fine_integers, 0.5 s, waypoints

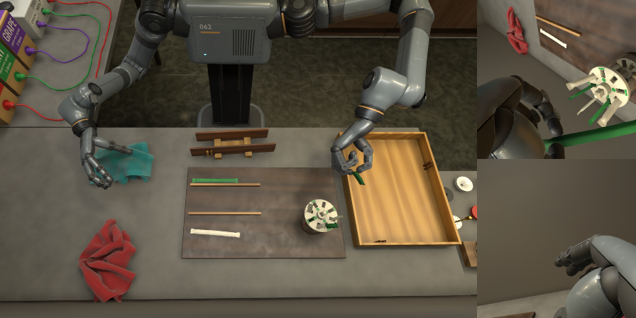R 524 -311 188, 36 81 -47, 92 -23 32, 96, tips 17 -13 122, 29 106 123, 6 107 125, -18 107 121. L 583 327 288, 85 28 -44, -11 92 37, 1, tips 17 -32 108, 25 -56 109, 6 -44 68, -13 -42 61. Base. Camera 843 26 945, -41 1 -91, -1 100 2
52391,-31054,18796,-17404,-16483,-13341,9600,1683,-1271,12193,2905,10595,12350,560,10699,12462,-1797,10678,12109,58284,32730,28753,1147,20537,4688,116,1727,-3225,10754,2473,-5579,10912,560,-4402,6830,-1334,-4154,6095,0,0,0

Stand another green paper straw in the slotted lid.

52397,-31067,18791,-17403,-16486,-13337,9600,1682,-1267,12195,2905,10594,12350,560,10697,12462,-1797,10676,12109,60803,33994,28231,-5146,19692,1696,0,1768,-3506,10632,2475,-5282,10745,560,-4403,6820,-1324,-4164,6097,2,0,2
